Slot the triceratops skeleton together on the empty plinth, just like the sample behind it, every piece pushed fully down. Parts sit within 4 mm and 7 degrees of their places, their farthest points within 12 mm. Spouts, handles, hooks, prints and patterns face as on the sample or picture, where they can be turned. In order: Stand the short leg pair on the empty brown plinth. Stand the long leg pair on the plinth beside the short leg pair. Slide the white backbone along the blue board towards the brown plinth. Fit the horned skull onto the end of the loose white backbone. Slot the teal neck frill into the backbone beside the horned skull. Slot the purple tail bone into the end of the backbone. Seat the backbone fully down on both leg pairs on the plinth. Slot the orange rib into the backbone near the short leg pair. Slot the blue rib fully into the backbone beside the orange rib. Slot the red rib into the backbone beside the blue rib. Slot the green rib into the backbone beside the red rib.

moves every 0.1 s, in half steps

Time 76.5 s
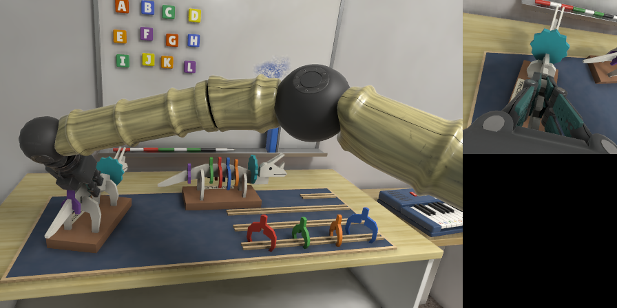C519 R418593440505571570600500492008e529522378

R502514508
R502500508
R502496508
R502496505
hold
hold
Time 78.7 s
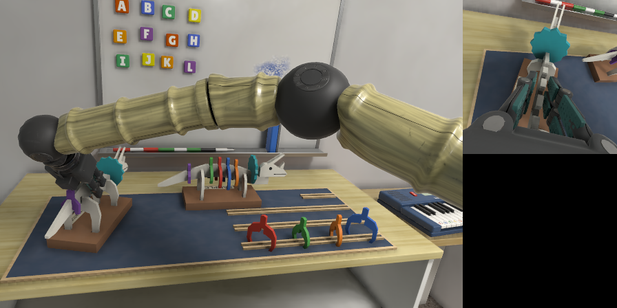C519 R419592439506574567600499492022e530521378

R499498490478500502500
R498498492477500501500
R499496493477500501500
R499496493478500502500
R499498493478500502500
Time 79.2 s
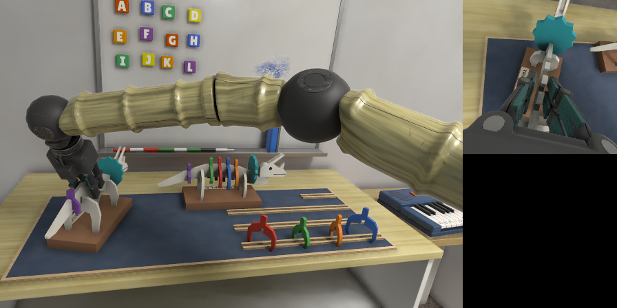C519 R418592437504586551600499493022e531524381

R499498493478502502500
R500498491478502502500
R501496494479500500500
R501496494483500502500
R498500495488500500500
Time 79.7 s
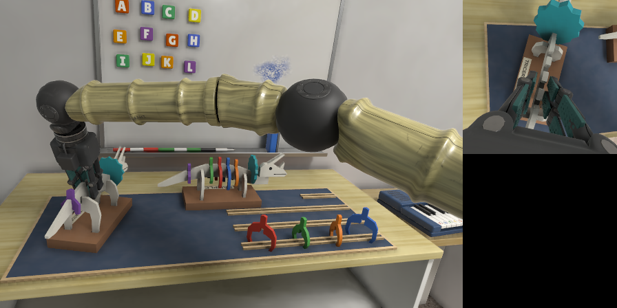C519 R418591435503594533600499492022e531527382

hold
R499500497
hold
hold
hold
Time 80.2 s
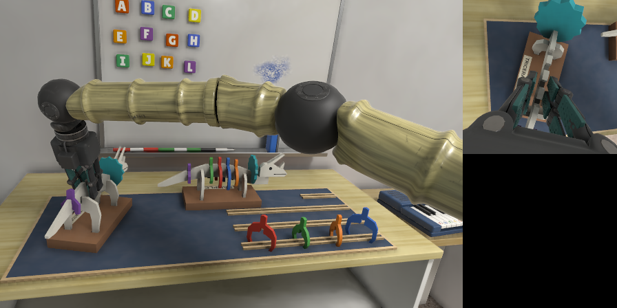C519 R418591434504595531600499492022e531528382

R500500500500500500478
R500498500
hold
hold
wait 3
R500496500497498501500
